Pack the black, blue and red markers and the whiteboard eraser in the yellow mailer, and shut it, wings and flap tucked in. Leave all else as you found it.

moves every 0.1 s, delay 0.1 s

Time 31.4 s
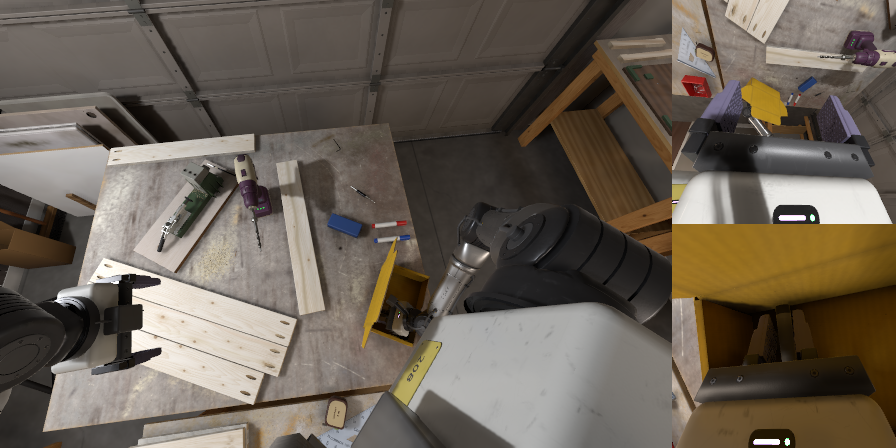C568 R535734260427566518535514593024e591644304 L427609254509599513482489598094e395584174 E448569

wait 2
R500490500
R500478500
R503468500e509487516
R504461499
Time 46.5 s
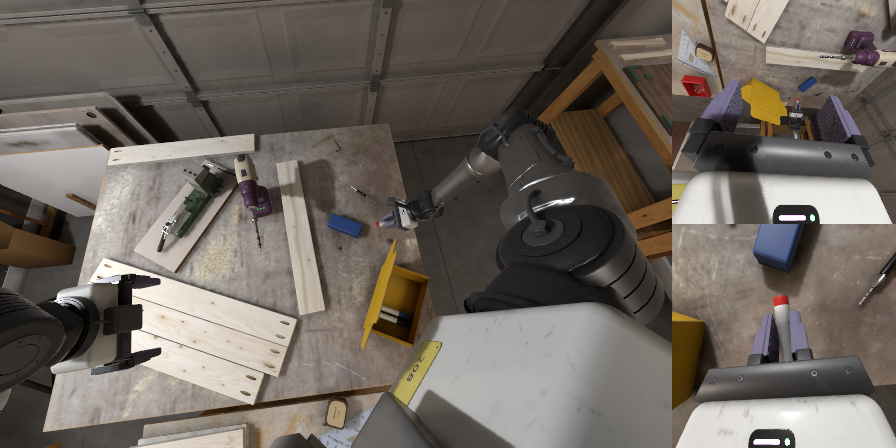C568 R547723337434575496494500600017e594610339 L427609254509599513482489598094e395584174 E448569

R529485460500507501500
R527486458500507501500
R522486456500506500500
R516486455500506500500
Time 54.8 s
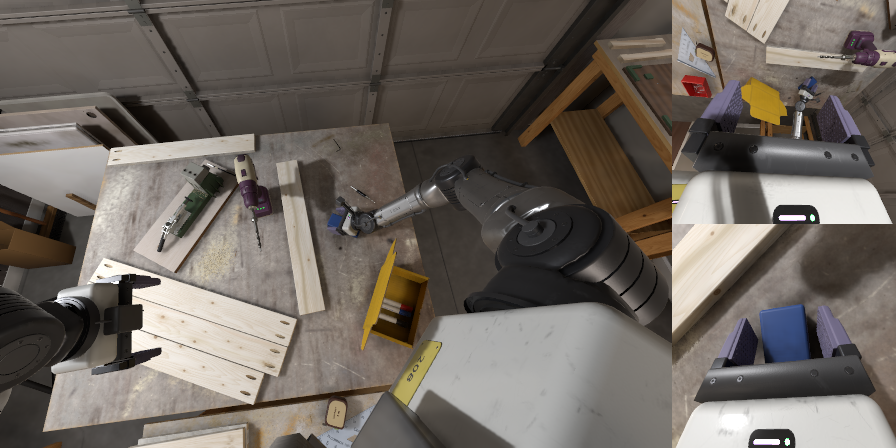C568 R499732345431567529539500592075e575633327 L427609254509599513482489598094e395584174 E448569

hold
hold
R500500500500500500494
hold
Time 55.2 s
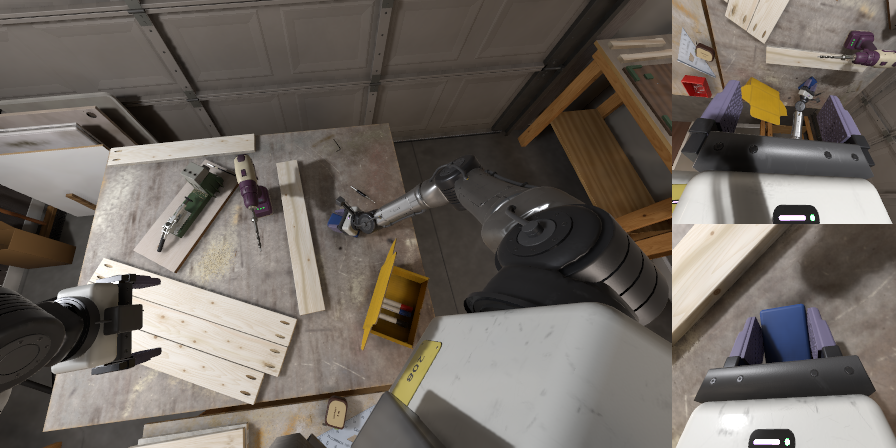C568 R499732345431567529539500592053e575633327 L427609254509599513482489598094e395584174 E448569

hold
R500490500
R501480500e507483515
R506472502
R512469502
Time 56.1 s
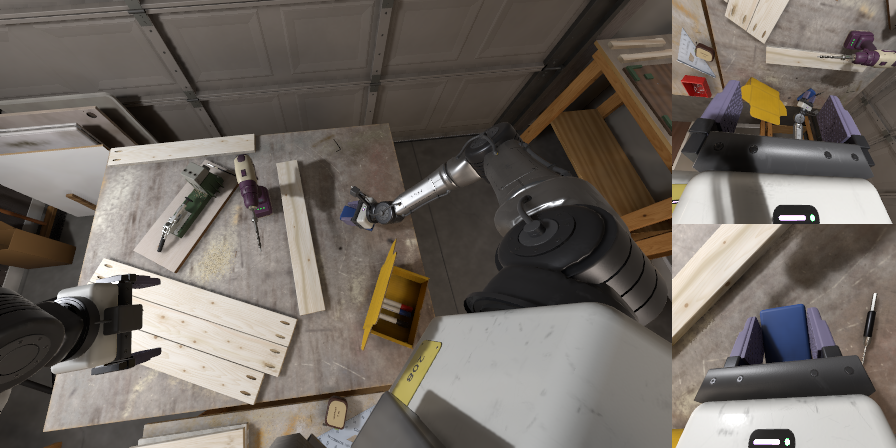C568 R514716345432568528538500592053e588618336 L427609254509599513482489598094e395584174 E448569

R549491496499498499500
R550492493
R549493490499499499500
R547494486
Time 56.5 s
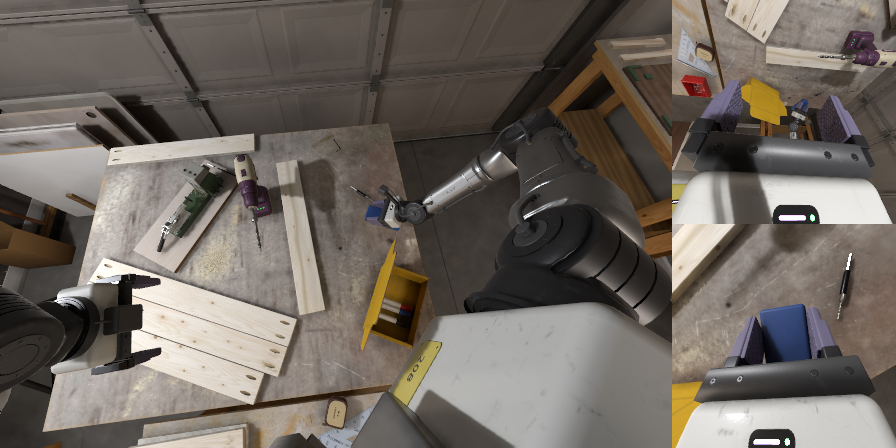C568 R533712343433569526536500593053e602608336 L427609254509599513482489598094e395584174 E448569

R545495480
R543496474499499500500
R537496467
R529496461e507497496
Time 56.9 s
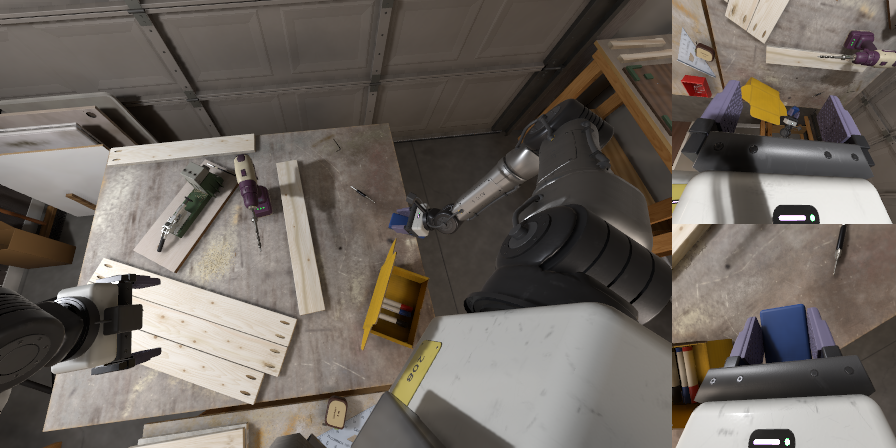C568 R556709333433570524535501594053e611600334 L427609254509599513482489598094e395584174 E448569

R518497455
R507497452501499500500
R497498451
R489498452501500501500
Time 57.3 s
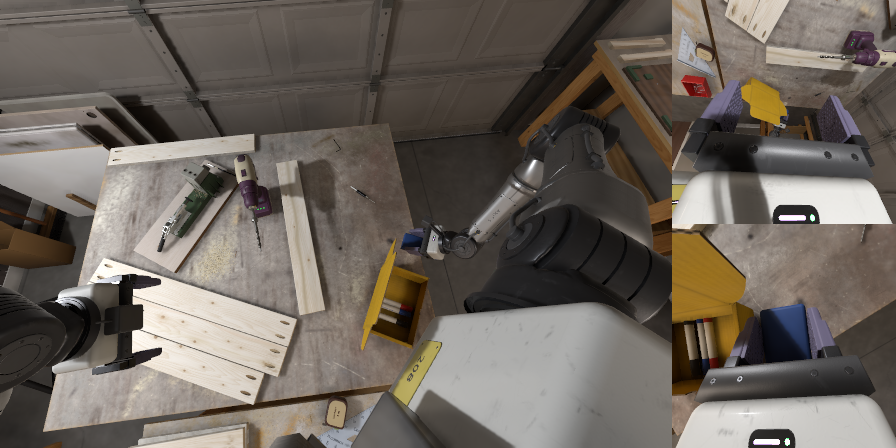C568 R562708313433570524535500594053e613602332 L427609254509599513482489598094e395584174 E448569

R481498453
R476499455500500502500
R473500460501500502500
R473502465e489528487
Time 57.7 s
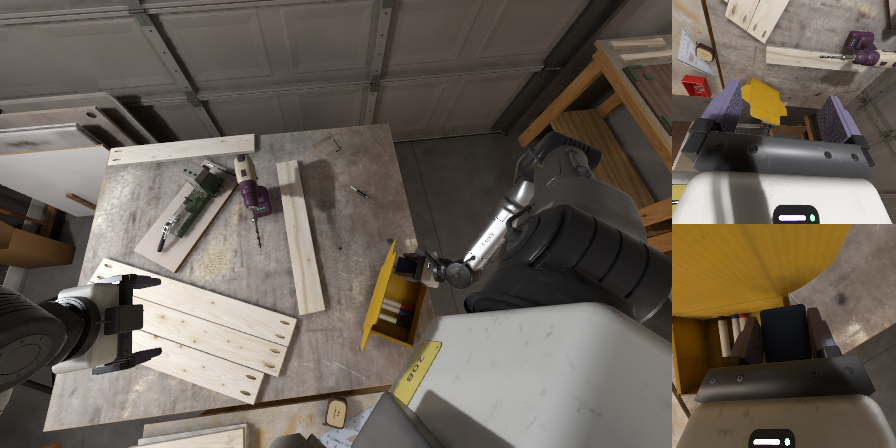C568 R553707292431568525535500594053e613611326 L427609254509599513482489598094e395584174 E448569

R479506475500500501500
R486507486
R494505495
R498502499
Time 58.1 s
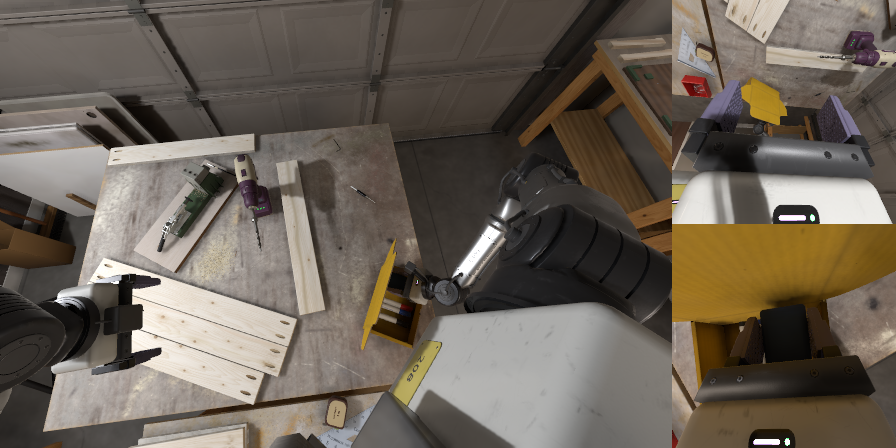C568 R545709283430567526535500594053e609621321 L427609254509599513482489598094e395584174 E448569

hold
hold
R498508501
R496517501
R496525500
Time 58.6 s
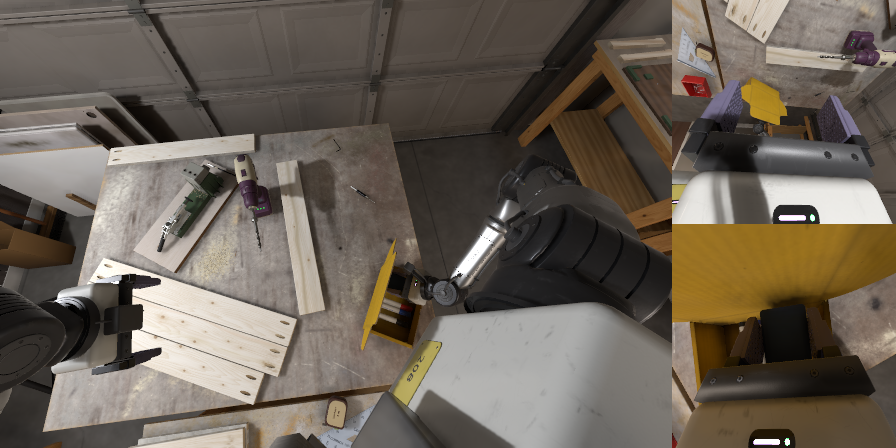C568 R545711283430567526535500594053e608623320 L427609254509599513482489598094e395584174 E448569

R499531500
R501533500
R501530500
R501523500
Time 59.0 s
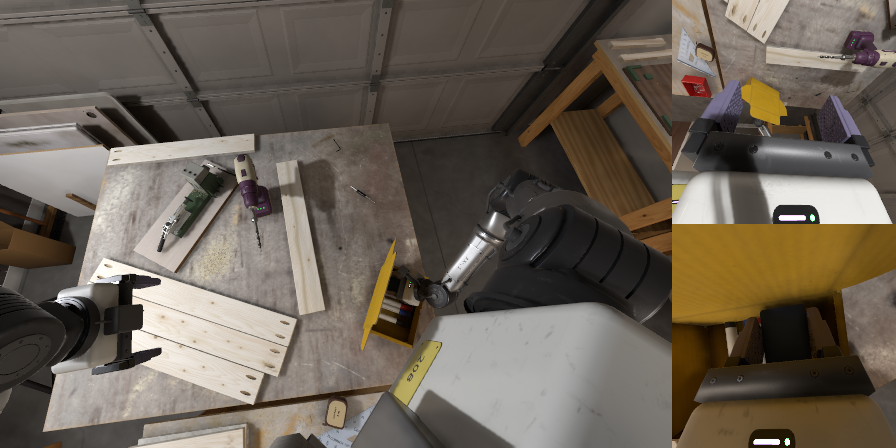C568 R543724283430567526535500594053e604630315 L427609254509599513482489598094e395584174 E448569

R501516500500500500510
R500509500500500500507
hold
hold
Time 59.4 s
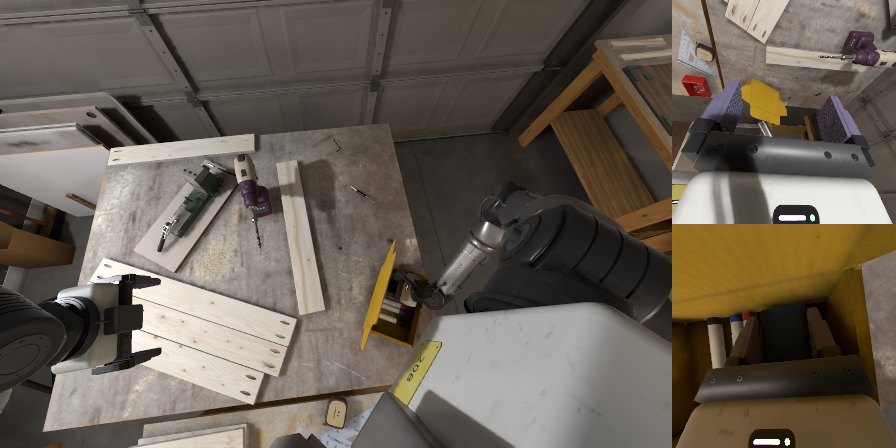C568 R544732283430567526535500594053e602634312 L427609254509599513482489598094e395584174 E448569

hold
hold
hold
hold
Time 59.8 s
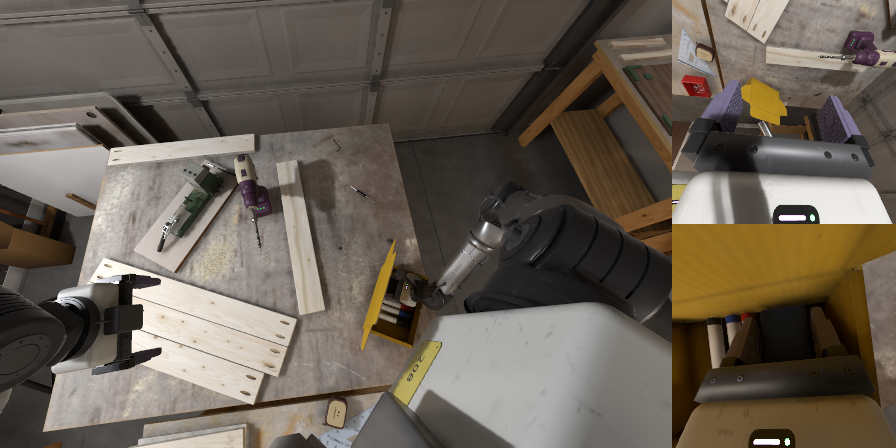C568 R543732283430567526535500594060e602634312 L427609254509599513482489598094e395584174 E448569

hold
R500493500 L500500500501512502460
R501485500 L500500500502525503460
R502479500 L500500500503536504460
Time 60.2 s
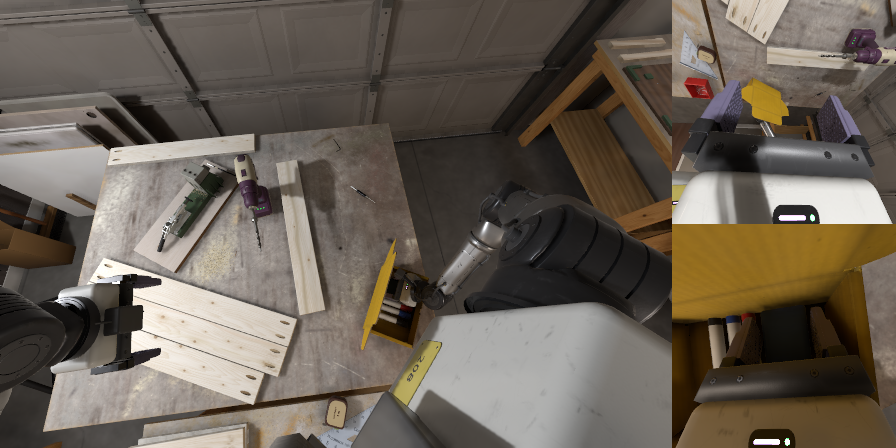C568 R543731283430567526535500594060e602634312 L427609254509599513485489598094e395584174 E448569

R501474499e507486513 L500500500504543505460
R501468499 L500500500505546506460
R503465501501500500500 L500500500505547506460
R508466504501499498500 L500500500504547506462
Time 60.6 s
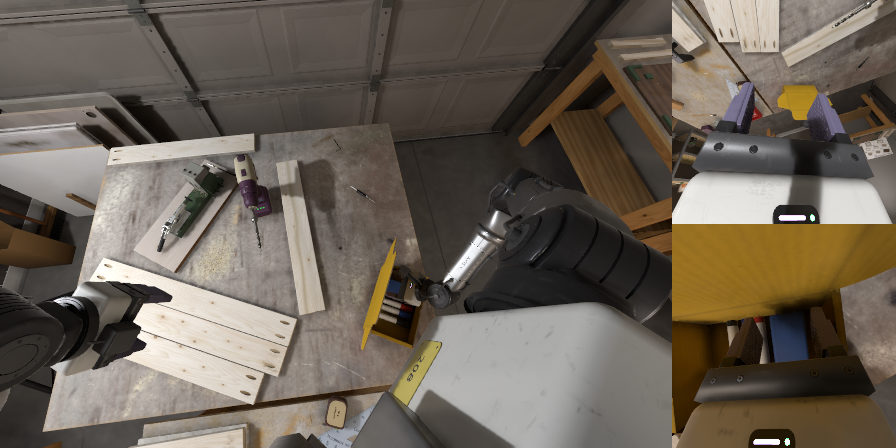C568 R544719283430567526535500594060e606627318 L427609254509599513550484585062e395583174 E448569

R510471508501498497500 L500500500504543506500
R507483507501499498500e513483504 L500500501503527504500
Re515494492 L500500500
R500500498e516499486
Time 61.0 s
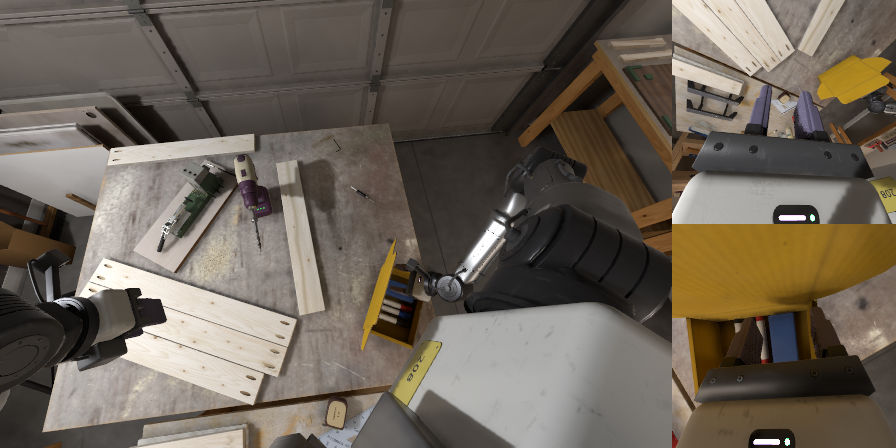C568 R547707285432569526533498594060e612618322 L427609254509599513588486544030e395583173 E448569

Re516499485
Re517498484
Re516499484
Re515499483
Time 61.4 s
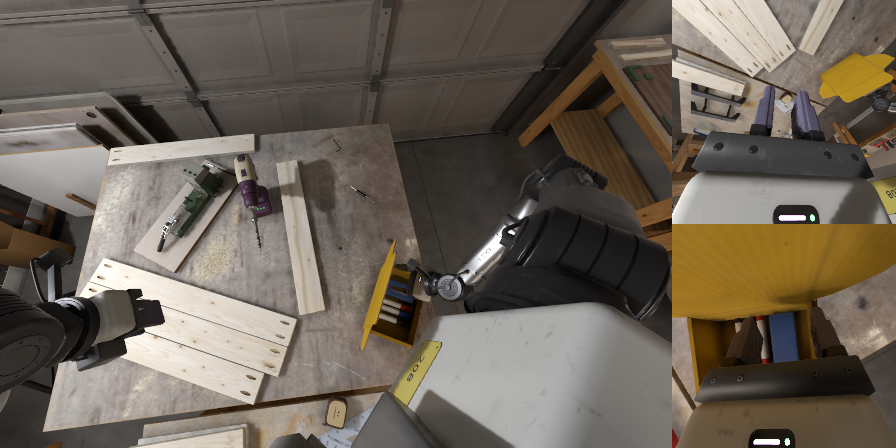C568 R547707285432569526534498594060e619617316 L427609254509599513590486542024e395583173 E448569

Re515499481
Re515499480
R500500500e515500479
Re515500477
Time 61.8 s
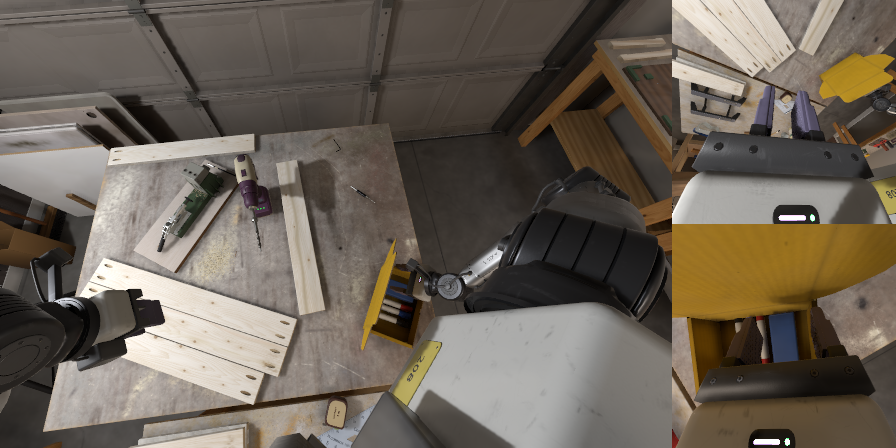C568 R548707285432569526534498594060e625617308 L427609254509599513590486542024e395583173 E448569

Re514500476
R501499501500499500464e513498477 L500500500500502500500
R509494511502496497500e509487499 L500500500501518502500
R518488522503493493500 L500500500503537505500
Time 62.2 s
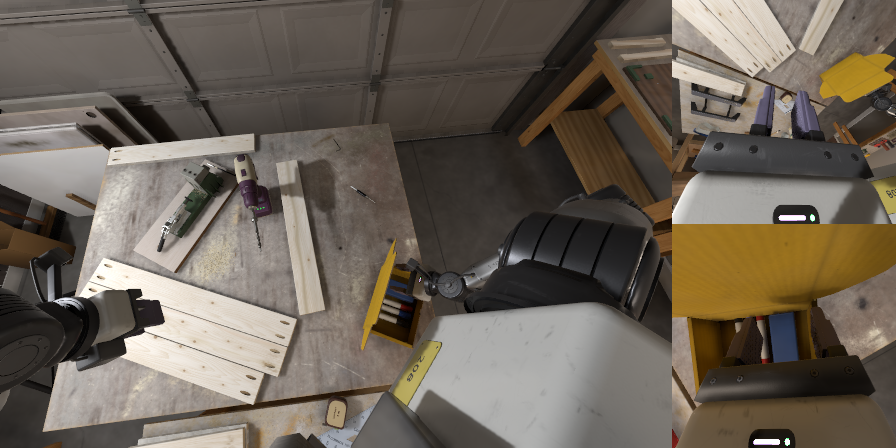C568 R548707285432569525533498594060e631616297 L427609254509599513590486541024e395583173 E448569

R520486527503491491500 L501500501504545506500
R517487524502489492500 L500500500504546506500
R513490521501488493500 L500500500504547506500e499495500
R511491521500487494500 L500500500505547506500
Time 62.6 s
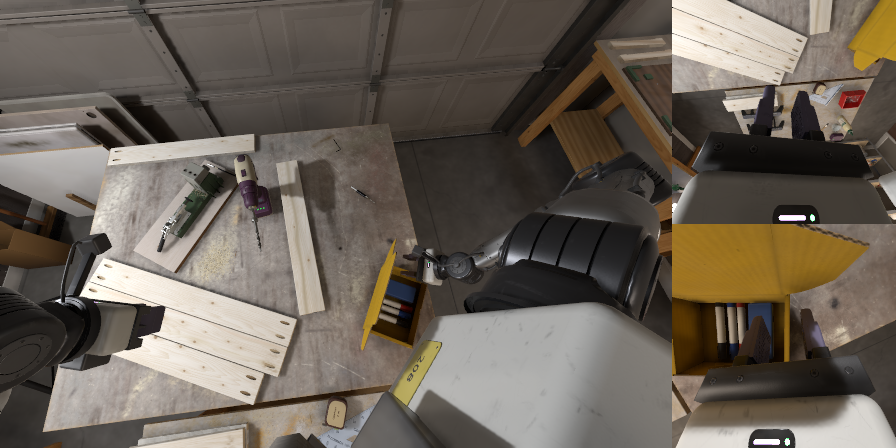C568 R555701295437576519519491598035e631604311 L427609254509599512598494479024e395583174 E448569

R509492519499487495500 L500500500505547506500
R507493516499487495500 L500500500504547506500
R505493515499486496500 L500500500504547506500
R503493514498486497500 L500499500504546506500
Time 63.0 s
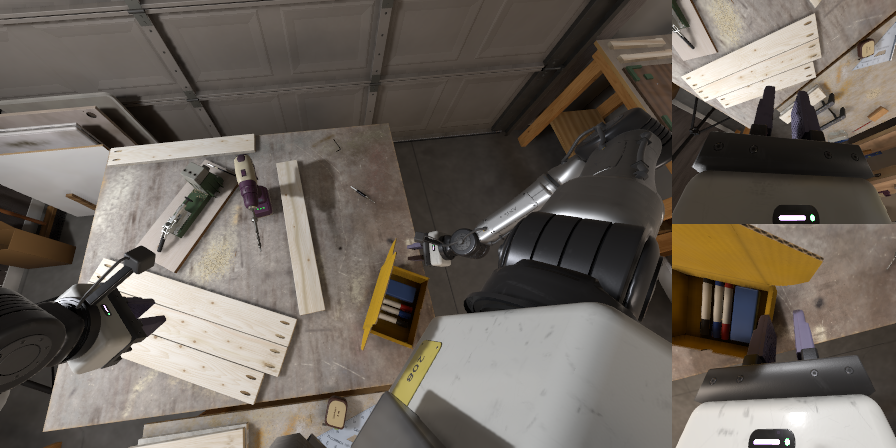C568 R560698303441581507499491600024e627593324 L427609254509599513560505420024e395582173 E448569

R502494513498486497500 L500500500504547506500
R500495512497487498500 L500500500505547506500
R499495510497487498500 L500500500505547506500
R498495509497486499500 L500501500504545506500
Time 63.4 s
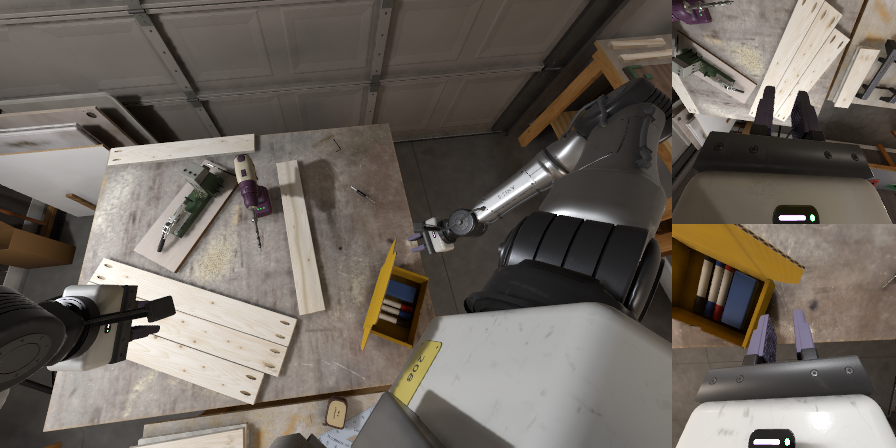C568 R560695309445583492477495597024e623586330 L427609254509599513492513401024e395582173 E448569

R496495509496486500500 L505507500504531505500e500500499
R497495508496486500500 L512514500504515503500
R496495507496486500500 L520524500505509503500
R494495506497487501500 L527533501507510504500
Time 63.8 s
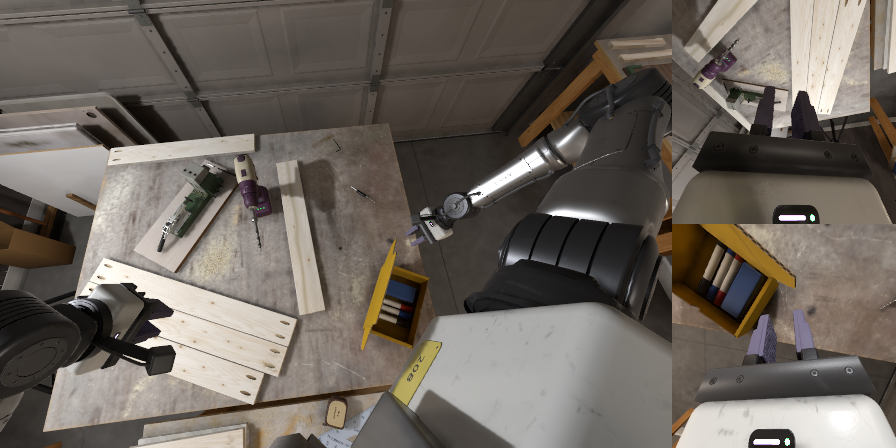C568 R559693313449583476457500590024e623583331 L429612254508599514447517417024e395582173 E448569

R494495506497487502500 L531538501508512504500
R494495505496487502500 L531539500508513505500
R492496505496487502500 L531539499508513505500
R492496504496486503500 L532539499509513505500
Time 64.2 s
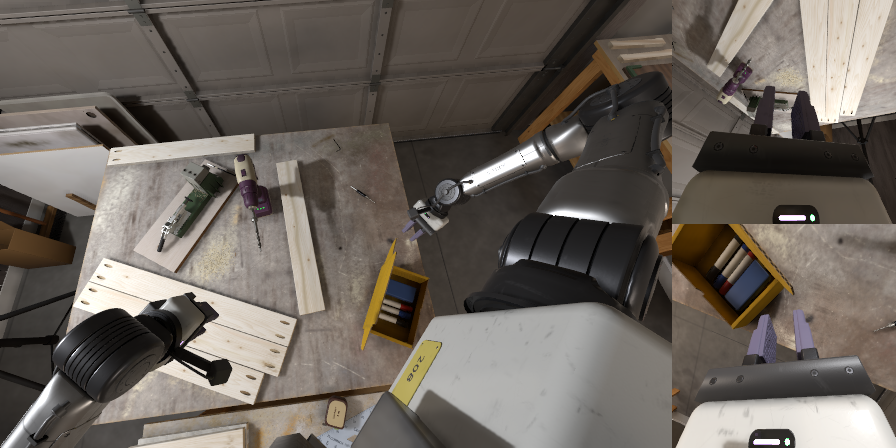C568 R557690316454580462439503579024e623585331 L442628254505597524432521430024e398593173 E448569

R492497503497486503500 L532538497509513505500
R492497502497487503500 L532538495509514505500
R492497502497487504500 L532537494509514505500
R492497501497487504500 L533536492509514505500
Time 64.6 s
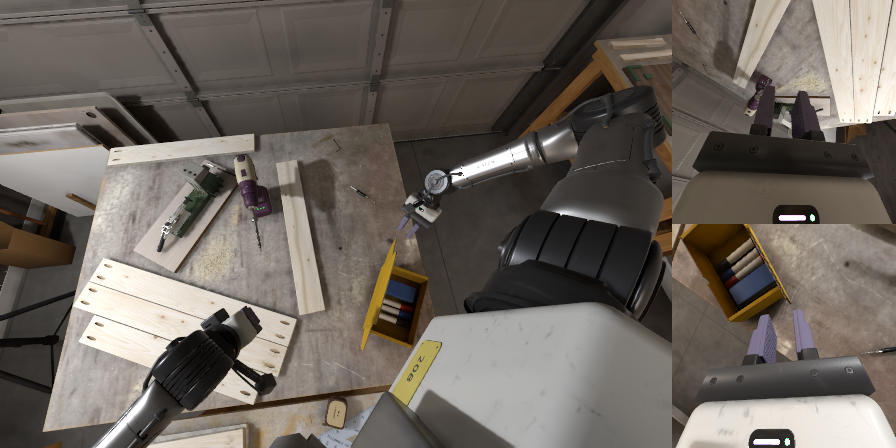C568 R553689317460576448424504565024e622590330 L456645253504593536418524449024e402606173 E448569

R492498500497487504500 L534534490509514505500
R493499499497487504500 L534532487509514506500
R495501498498487503500 L535529484509515506500
R497502497499489501500 L536528482509515505500
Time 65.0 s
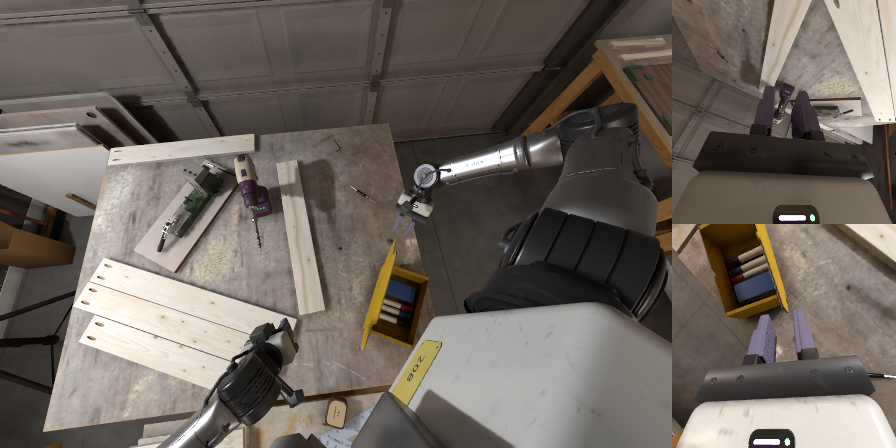C568 R550688317467571438412501548024e620597328 L471661248506588548407522471024e409618170 E448569

R498502497500492501500 L537525480509514505500
R499501498500494501500 L539523478508514505500
L540521477508514505500
L540519477508514505500
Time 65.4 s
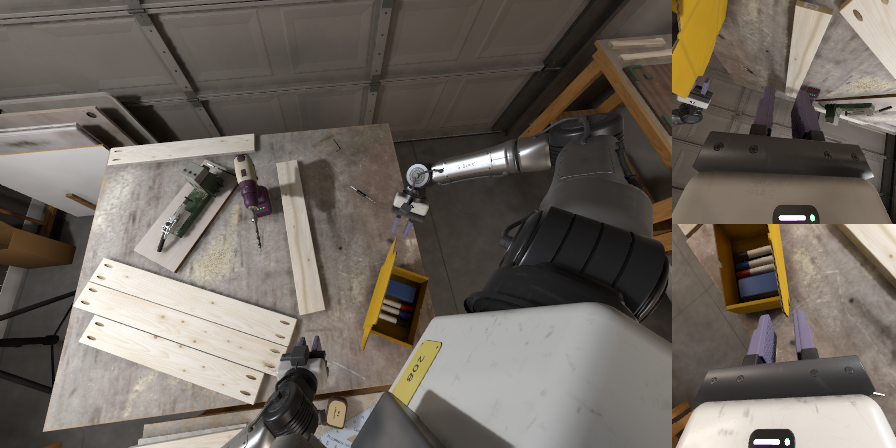C568 R549688316474570433407500536024e618601328 L485671241510582556402517492024e418628164 E448569

L542518478508514505500
L542518480509514505500
L538519487508514504500
L532520496507513504500
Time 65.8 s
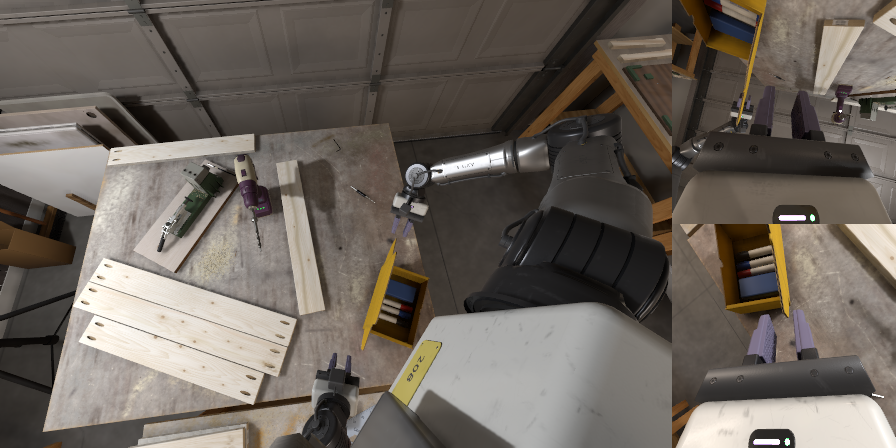C568 R549688316475570433406500535024e618601328 L506680230518575564402508518024e427637160 E448569

L522517504506510503500
L513513507504507502500
L505508505502504501500
hold
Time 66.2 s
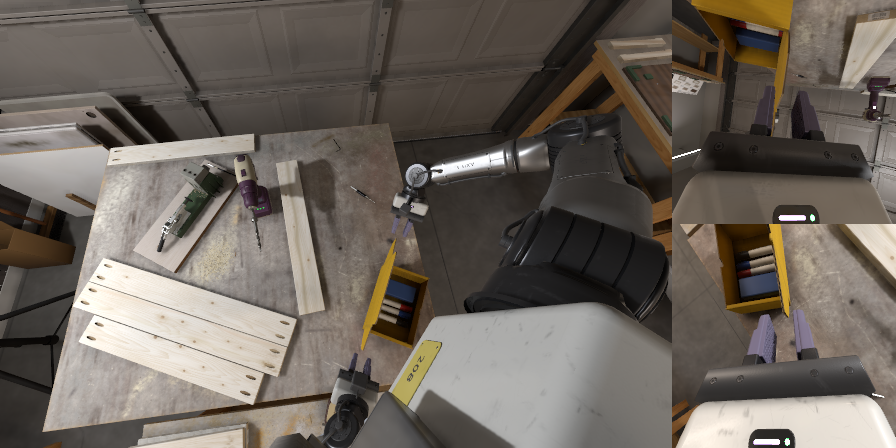C568 R549688316475570433406500535024e618601328 L517688230525570567406501534024e433642163 E448569

hold
hold
R498507494500500501500 L502506507500499501500
R495514488501500502500 L504512514501499502500
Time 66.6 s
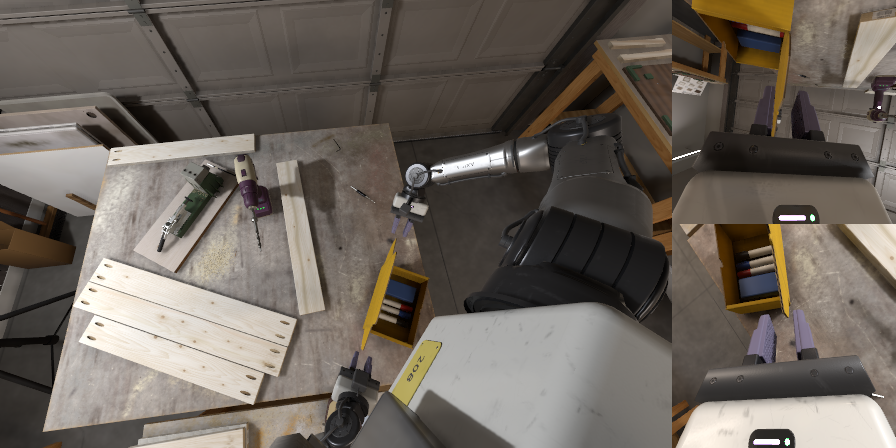C568 R549689316475570433406500535024e618601328 L517689231525569567406500535024e433642164 E448569

R494519483 L507517518
R493520482 L507520520500500501500
R493517484 L506518518
R495512488 L504513513
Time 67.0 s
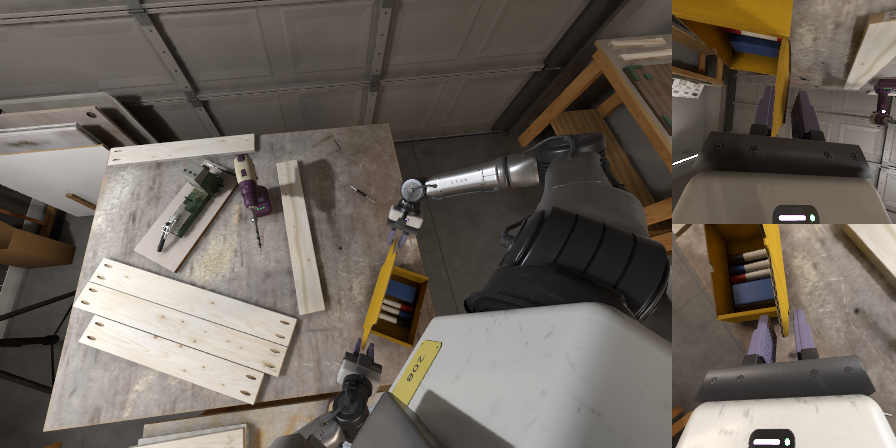C568 R546697309473570433406498535024e617609324 L520697239523569568406498534024e438645170 E448569

R498506494 L502507506
R499502498
hold
R500500500500500500476 L500499500500500500476
hold
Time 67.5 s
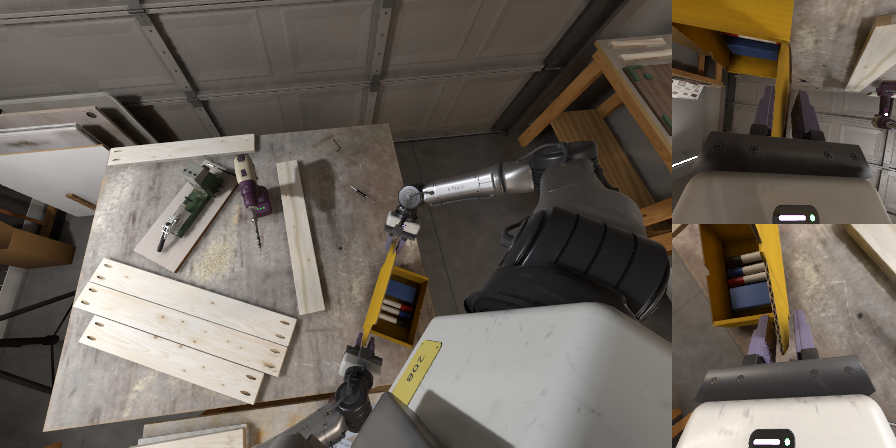C568 R545699306473570433406498535024e616613322 L521699241523569568406498534024e440647173 E448569

hold
hold
hold
hold
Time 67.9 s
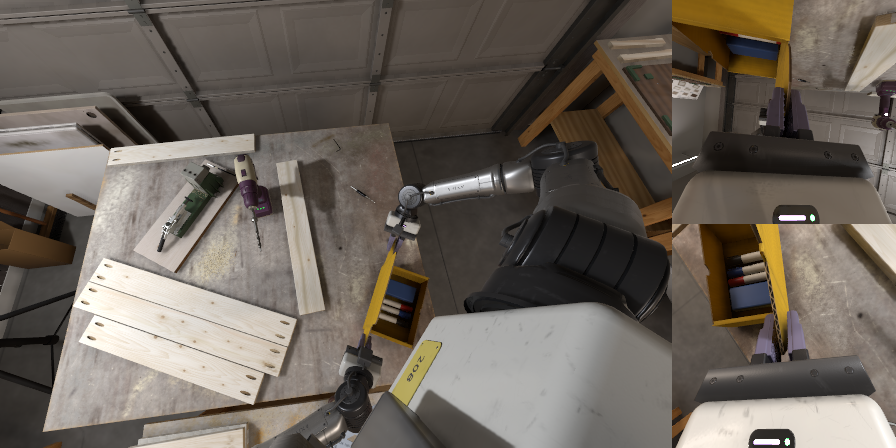C568 R545699306473570433406498535012e616612322 L521699241523569568406498534006e440647173 E448569

hold
hold
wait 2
R498500501499503497507 L497500501499497497507
R495499502498507494500 L494500503498494494500
